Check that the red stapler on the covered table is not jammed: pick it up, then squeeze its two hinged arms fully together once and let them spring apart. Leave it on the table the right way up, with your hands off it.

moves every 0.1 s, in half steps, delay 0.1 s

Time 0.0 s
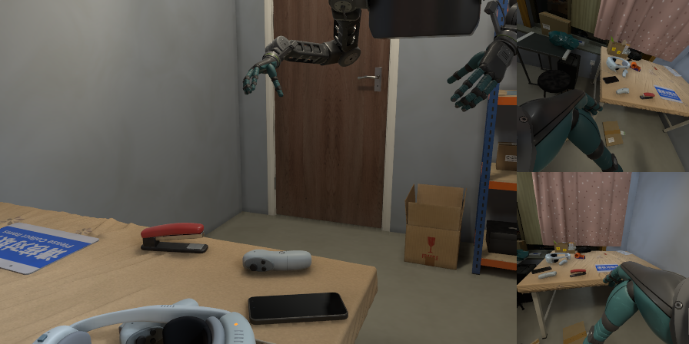C514 R510522627514583447420478445096t515488623i521606624m504606625r487607622e591491725 L618515521436565540525469592096t515512623i521394624m504394625r487393622e720515578

hold
B502500500
B507500499
B514500497
B522500496
B530500494
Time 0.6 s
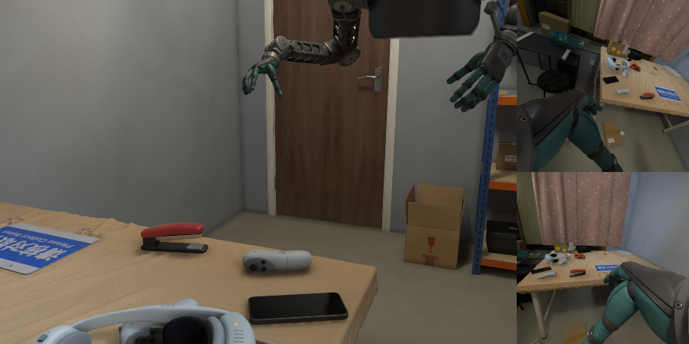C514 R508522625514583447419478445096t515488623i521606624m504606625r487607622e589491721 L616515518436565540525469592096t515512623i521394624m504394625r487393622e718515573

B538500493
B544500492
B550501491
B556502490
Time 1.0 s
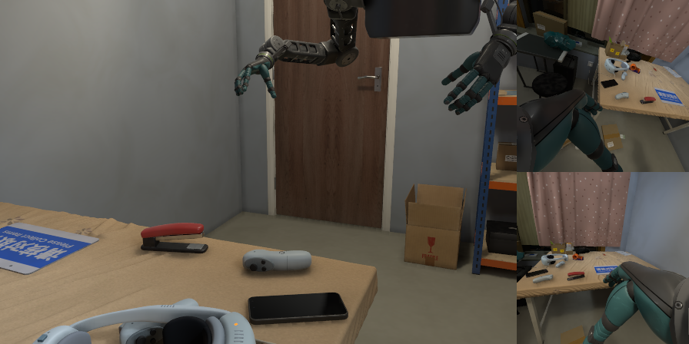C514 R501522613513583446418478447096t515488623i521606624m504606625r487607622e584491707 L607515505437565541527469591096t515512623i521394624m504394625r487393622e709515556

B561502489
B566502488
B569502487
B573504486
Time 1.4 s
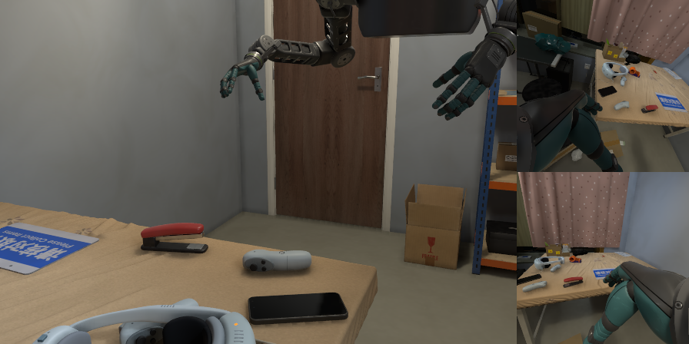C514 R490522595511583446417478449096t515488623i521606624m504606625r487607622e575491685 L592515483438565543530469590096t515512623i521394624m504394625r487393622e696515530

B575505486
B577505486
B578506486
B578507485
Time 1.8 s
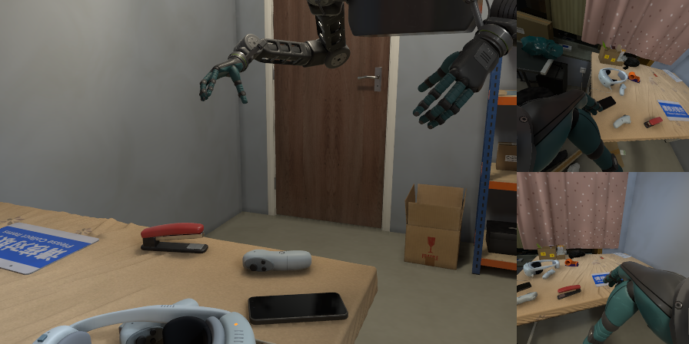C514 R477522572509583445415478453096t515488623i521606624m504606625r487607622e566491658 L574515456440565546533469589096t515512623i521394624m504394625r487393622e679515499

B577508485
B575508486
B573509487
B571509487
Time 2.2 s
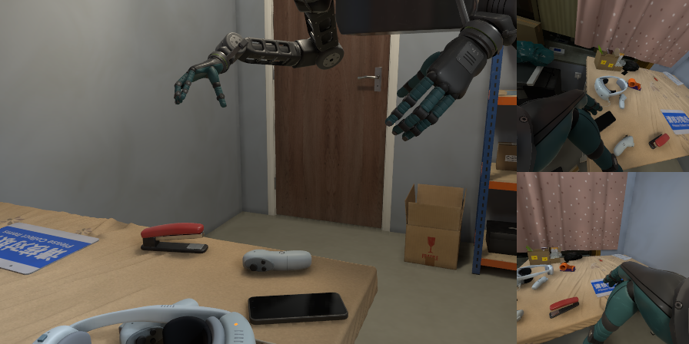C514 R463522549507583445413478456096t515488623i521606624m504606625r487607622e556491632 L556515430442565548537469587096t515512623i521394624m504394625r487393622e663515468

B567510487
B563510488
B557509489
B552508491
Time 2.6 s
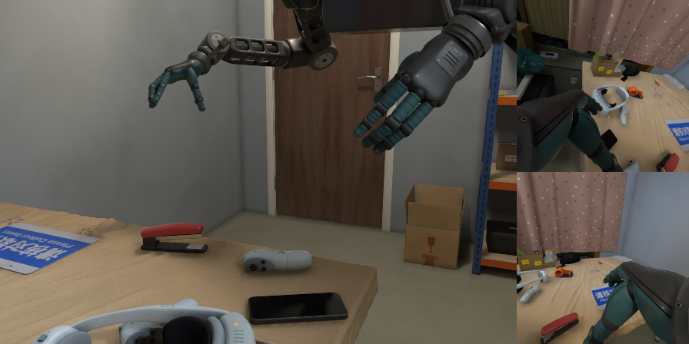C514 R452522529505583445411478459096t515488623i521606624m504606625r487607622e548491610 L541515407443565550540469586096t515512623i521394624m504394625r487393622e650515442

B546508492
B540507493
B532506493
B525505495
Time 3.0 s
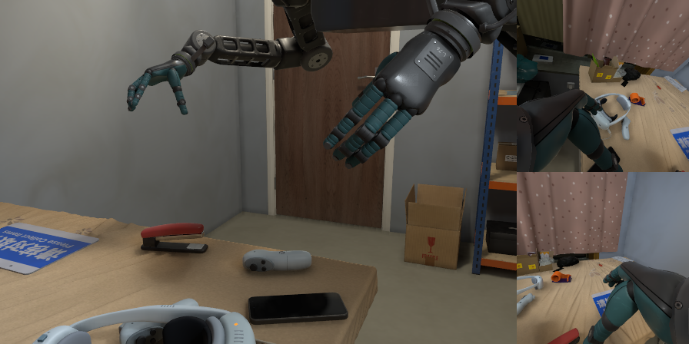C514 R444522516504583445410478461096t515488623i521606624m504606625r487607622e542491595 L530515391445565551542469585096t515512623i521394624m504394625r487393622e640515425

B518504496
B511502498
hold
hold
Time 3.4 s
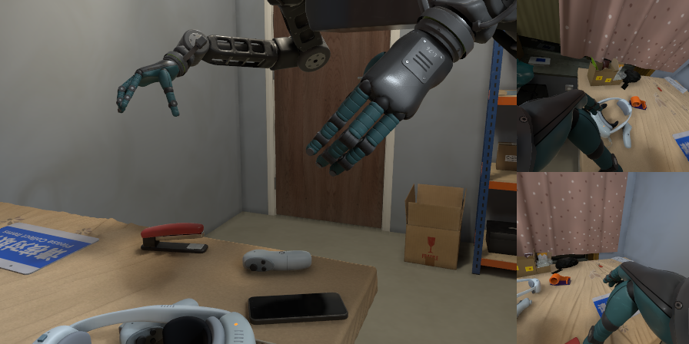C514 R441522511503583445410478462096t515488623i521606624m504606625r487607622e541491591 L526515385445565552543469585096t515512623i521394624m504394625r487393622e638515420

hold
hold
hold
R498508499493504500500t500509501i500491501m500491500r500491500 L489506519496498495500t500491501i500509501m500509500r500510500
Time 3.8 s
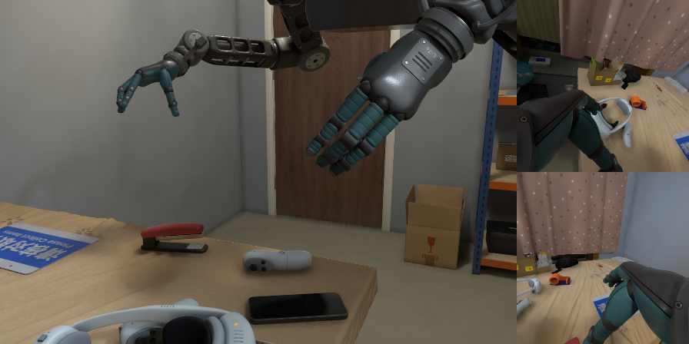C514 R441522511503583445410478462096t515488623i521606624m504606625r487607622e541491591 L526515386445565552543469585096t515512623i521394624m504394625r487393622e638515420

R496516495486510500500t500504501i500498501m500499500r500494500 L476514542492496490500t500496501i500502501m500501500r500506500
R494528491477514498500t500517503i500490502m500493500r500492500 L460522565485494483500t500483503i500510502m500507500r500508500
R492536487471516499500t500505500i500495500m500495500r500495500 L451526578479494481500t500495500i500505500m500505500r500505500
R490544486466514500500i500497500m500495500 L447528587474496482500i500503500m500505500
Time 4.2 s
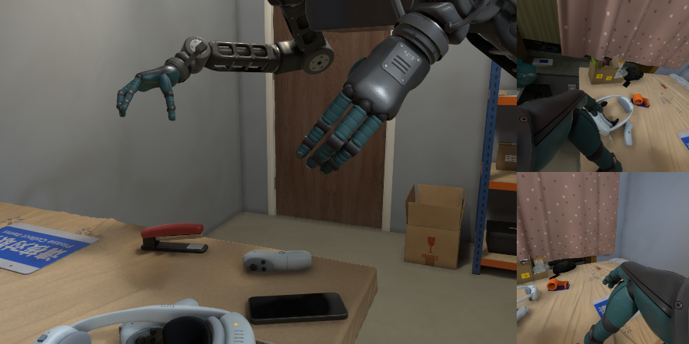C514 R441526510500576435408475471085t515499625i521597627m504600625r488598622e545495585 L521519395449573545537471588084t515501626i521403627m504400625r487402622e632518422

R490548483463508504500t500497499i500500498m500499500r500499500 L448528588470500484500t500503499i500500498m500501500r500501500
R488552482465500508500t500513501i500498501m500494500r500499500e502546448 L452528583466502489500t500488501i500502501m500506500r500501500
R486554478468492512500t499500500i500498500m500497500e489552446 L454524577464504492500t499500500i500502500m500503500
R488552479471484514500t500508500i500497500e471552451 L458524571463506497500t500492500i500503500
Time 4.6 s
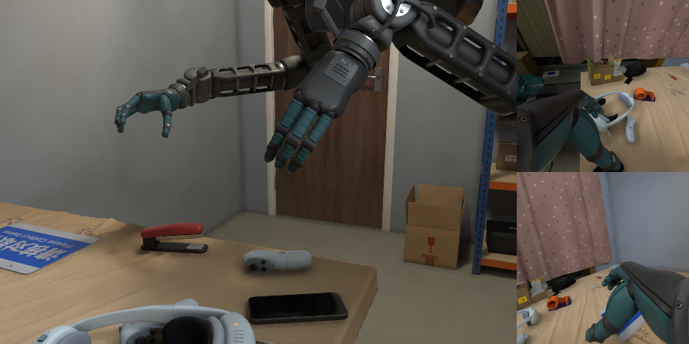C514 R438535506495558419408466481075t515505625i521595627m504594625r488595622e546504575 L511525411456586528535488593075t515495625i521405627m504406625r488405622e623521426

R486546481474478516500t500493499i500502499e456548462 L460524568464508499500t500506499i500498499m500499500
R485540483479474517500i500501499e443542470 L463522564466508500500t500499500i500498500m500501500
R484538484481470516500e432538475 L466522564466510503500t500506499i500499499m500499500
R486536485487468515500 L466520559467512506500
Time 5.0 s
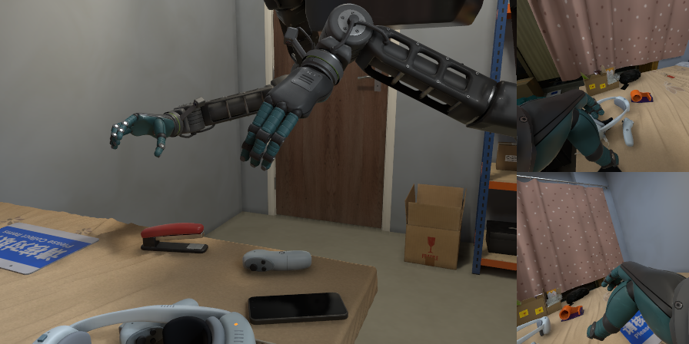C514 R436543501503543410416453475079t515501625i521594626m504594625r488595622e536513568 L503529424458591508539510592076t515497625i521405626m504406625r488405622e618523430

R487532484491466513500 L470522554468514507500m500499500
R489530485495464511500 L471520553470514508500e491502506
R486528485499462509500 L472522551470516511500e493502500
R486528485502462508500 L473520549470518511500e494500501
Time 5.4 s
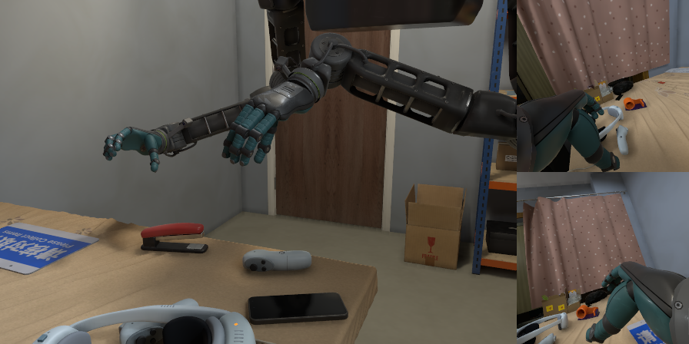C514 R434550498521538410428443459080t515500625i521594625m504594625r488595622e519517566 L497533434454588491546533583080t515500624i521406625m504406625r488405622e616523432

R489526485503462507500 L476520549472518512500e494500501
R489524485507462505500 L475518546472518512500
R489524485512464504500 L476520545474520513500
R489522485515464503500 L478518543474520513500
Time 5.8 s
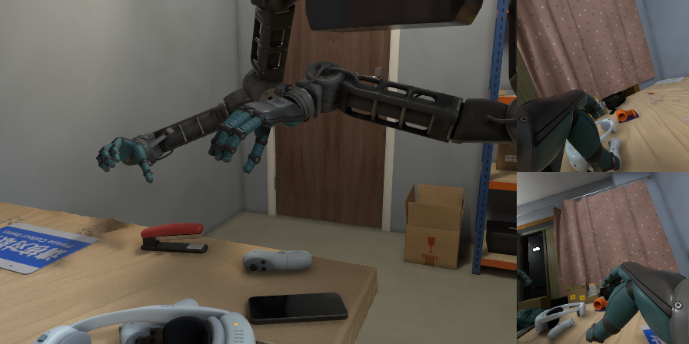C514 R432555496542542419444442441080t515500625i521594625m504594625r488595622e501516565 L491537443445581480552552568080t515500624i521406625m504406625r488405622e614523432

R490522486517466500500 L479518541474522513500
R489520485520466499500 L480518540476522513500
R489520485523468499500 L478518538476524513500
R490520483526470498500 L479518537478524514500
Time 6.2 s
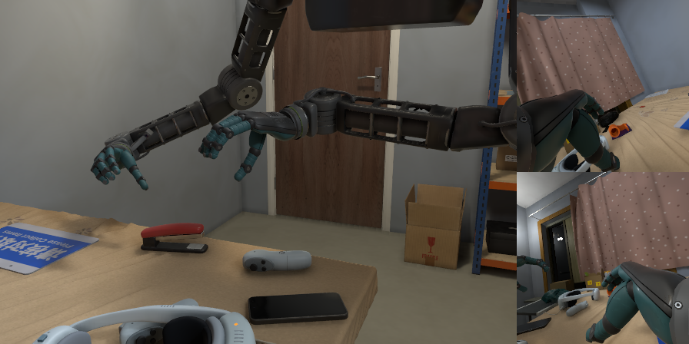C514 R431559493559551437461450423080t515500625i521594625m504594625r488595622e486513561 L486540451434571475555568549080t515500624i521406625m504406625r488405622e612523431

R491520484528474498500 L479518537478524514500e479494481
R491518484529476496500 L480518535478524514500
R493518485531478494500 L480516532479526512500
R492516487528484495500 L482514529483524510500
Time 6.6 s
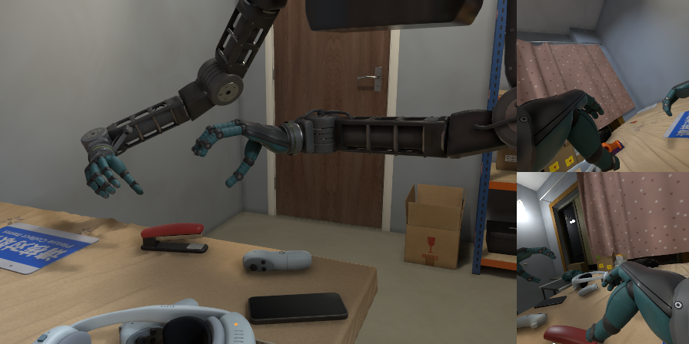C514 R429564491570559460475467409080t515500625i521594625m504594625r488595622e475509557 L482543459424560476554579528080t515500624i521406625m504406625r488405622e608522428

R495514489524488497500 L486512524486520510500
R497508493518492498500 L492510519490514508500
R498506496514494497500 L494506513492510504500
hold
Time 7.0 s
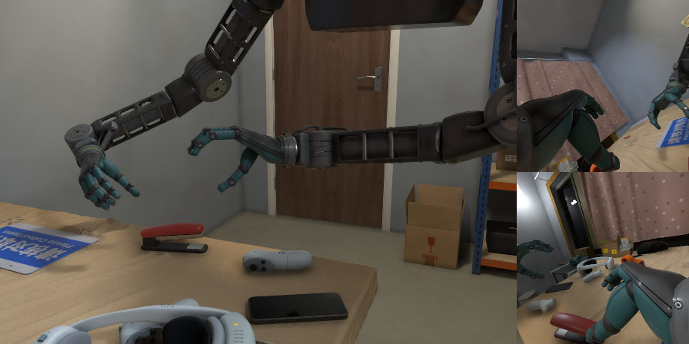C514 R428566490574562475482483403080t515500625i521594625m504594625r488595622e470507554 L479545464418553480552585513080t515500624i521406625m504406625r488405622e605520425

hold
hold
R500500500
L500500500
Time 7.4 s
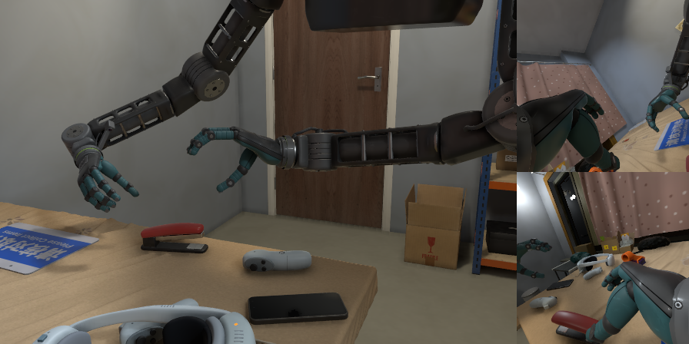C514 R428567490575562477483485403080t515500625i521594625m504594625r488595622e470507554 L478545464417553481552585512080t515500624i521406625m504406625r488405622e605520425

R505506496t500511500i500489500m500489500r500489500
R516516494t500507501i500496501m500498500r500494500
R531528490t500502500i500497500m500497500r500497500
R541542487t500502500i500497500m500496500r500496500
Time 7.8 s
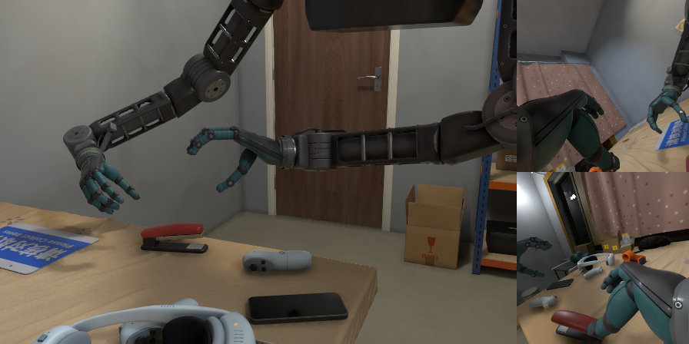C514 R431569489575562477483484403068t515506625i521589626m504590625r488588622e471509554 L478545464417553481552585512080t515500624i521406625m504406625r488405622e605520425

R544552486t500500499i500498499m500495500
R541558490t500502500i500497500m500495500
R535556492t500503500i500498500
R526550494t500507500i500496500m500498500
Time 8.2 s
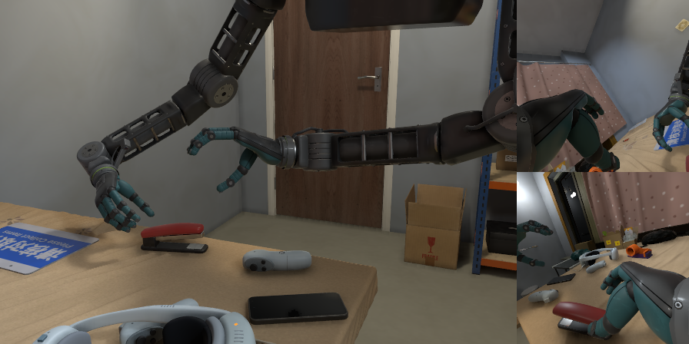C514 R439580486575562477483484403062t515508625i521585626m504584626r488584622e476512551 L478545464417553481552585512080t515500624i521406625m504406625r488405622e605520425

R518540495t501520498i500489499m500494499
R509528497t500503500i500498500m500499500
R504518498499498502500t500495500i500503500m500502500
Rt499489500
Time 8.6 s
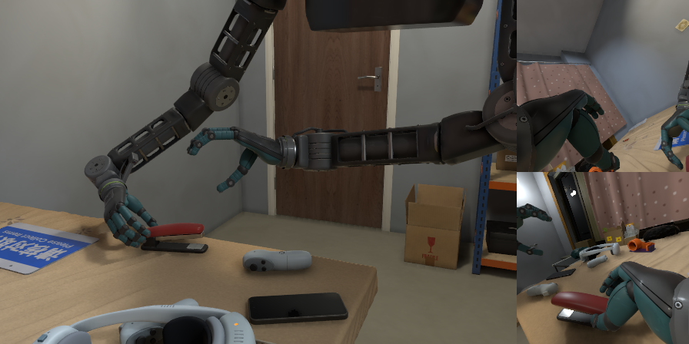C514 R442587486575562477483484403051t515515625i521581625m504582625r488584622e476513547 L478545464417553481552585512080t515500624i521406625m504406625r488405622e605520425

R500502500500500500500t500495500
hold
hold
Rt500504500i500496500m500496500r500496500
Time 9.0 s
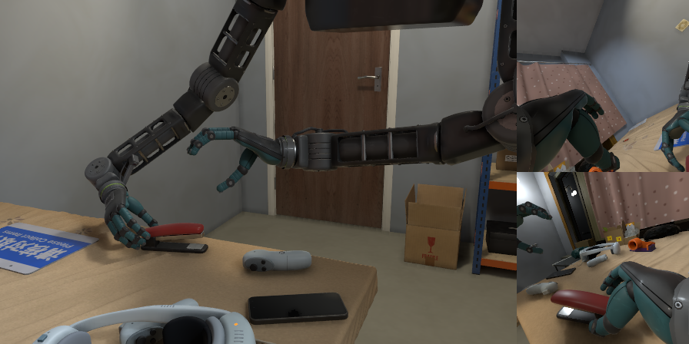C514 R442587486575562477483484403059t515510625i521583625m504584625r488584622e476513547 L478545464417553481552585512080t515500624i521406625m504406625r488405622e605520425

R500502500t500509500i500495500m500498500
R500506500500502500500t500503500i500497500m500496500
R502510501t501511499i500494500m500496500
R500510500t500498500i501500500m500498500
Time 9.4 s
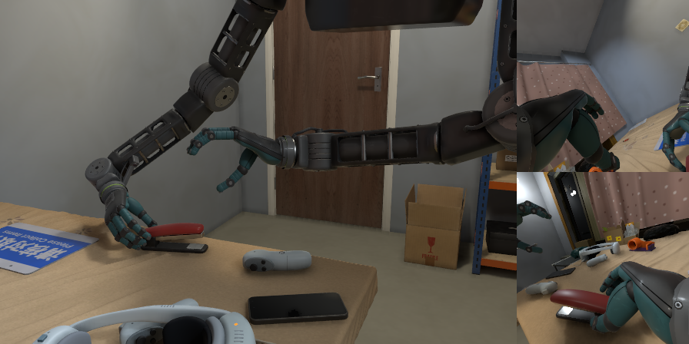C514 R442588486575562476482484403047t515517624i521579625m504579625r488580622e476514547 L478545464417553481552585512080t515500624i521406625m504406625r488405622e605520425

R500510500i500501500
R500510500m500501500
R500512500
R500512500
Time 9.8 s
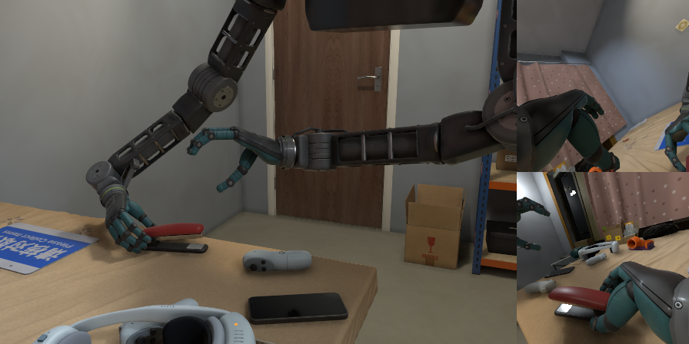C514 R442590486575562476482484403050t515515625i521579625m504579625r488580622e475514544 L478545464417553481552585512080t515500624i521406625m504406625r488405622e605520425

R500510500
R502498501
hold
Rr498501500
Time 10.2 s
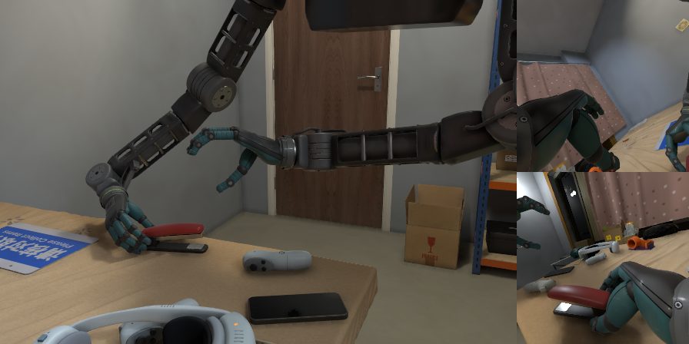C514 R442590486575562476482484403050t515514625i521579625m504579625r488580622e475514544 L478545464417553481552585512080t515500624i521406625m504406625r488405622e605520425

hold
hold
hold
R502498501t500505500i500495500m500495500r500495500
R502494501
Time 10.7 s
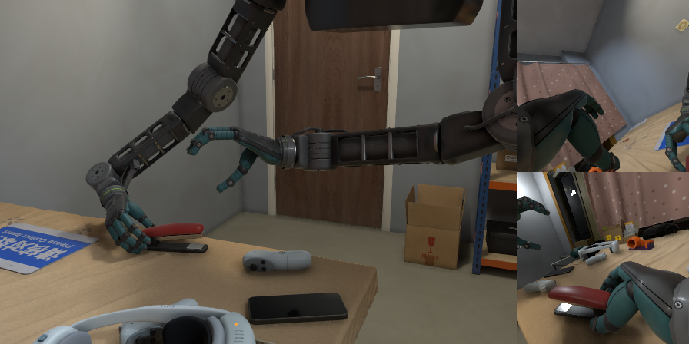C514 R442590486575562476482484403050t515514625i521579625m504579625r487580621e475514545 L478545464417553481552585512080t515500624i521406625m504406625r488405622e605520425

R499494502t500505500i500495500m500495500r500495500
R497494501t500505500i500495500m500495500r500495500
Rt500504500i500495500m500495500r500495500
Rt500504500i500495500m500495500r500495500
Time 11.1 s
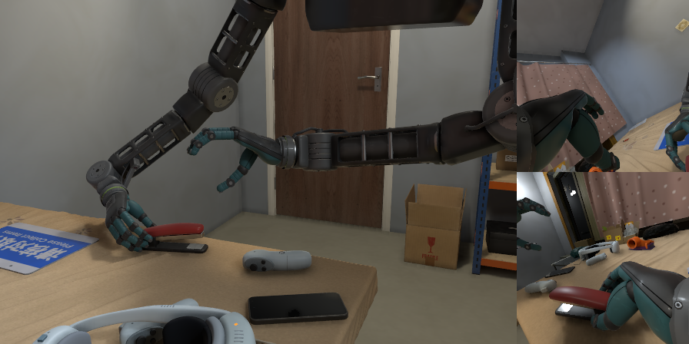C514 R442589486575562476482484403037t515521625i521572625m504572625r487573621e475514546 L478545464417553481552585512080t515500624i521406625m504406625r488405622e605520425

Rt500505500i500495500m500495500r500495500
Rt500505500i500498500m500495500r500495500
Rt500505500i500500499m500495500r500495500
Rt500500499m500495500r500495500
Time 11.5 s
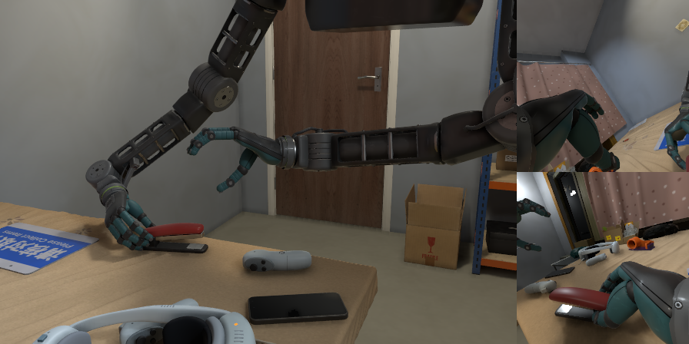C514 R442589486575562476482484403028t515525625i521569626m504566625r487567621e475514546 L478545464417553481552585512080t515500624i521406625m504406625r488405622e605520425

Rm500497500r500495500
Rt501514497i500492499m500497499r500497500
Rt502528492i500486497m500494497r500497499
Rt504537486i499481495m500491496r501495498
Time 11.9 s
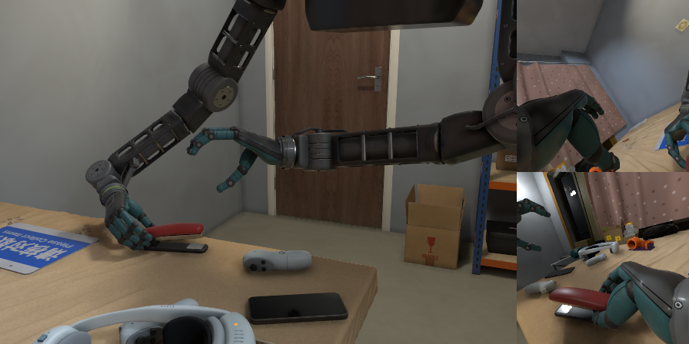C514 R442589486575562476482484403026t515525624i521568625m504564626r487563622e475514546 L478545464417553481552585512080t515500624i521406625m504406625r488405622e605520425

Rt503534486
Rt503534486i499480494m501490495
Rt503533487
hold
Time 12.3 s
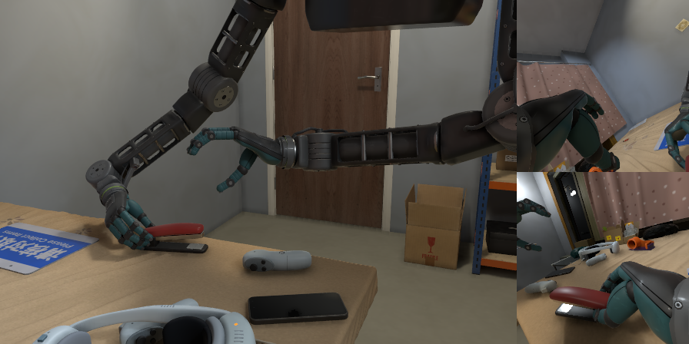C514 R442589486575562476483484403024t516528624i520569625m504564625r488563622e475514546 L478545464417553481552585512080t515500624i521406625m504406625r488405622e605520425

hold
R501486498
R503470499503502499500
R502462501505510496500
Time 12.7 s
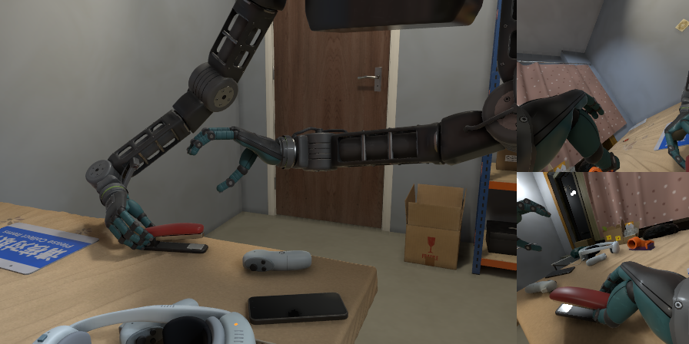C514 R442588486575562477483484403024t516527624i520568625m505564625r488563621e477514549 L478545464417553481552585512080t515500624i521406625m504406625r488405622e605520425

R502462501507520493500
R504464501510530490500
R507464500512534486500
R508466503512536486500
